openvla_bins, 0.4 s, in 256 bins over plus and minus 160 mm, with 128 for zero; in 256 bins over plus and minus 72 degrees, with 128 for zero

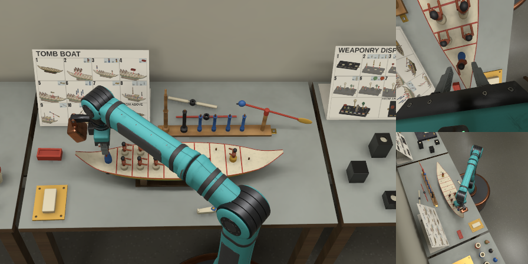R -312 44 1827, -5 59 80, 5 81 -59, 44. Camera 1696, 5 -59 -81

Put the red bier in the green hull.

99 115 126 128 128 128 135
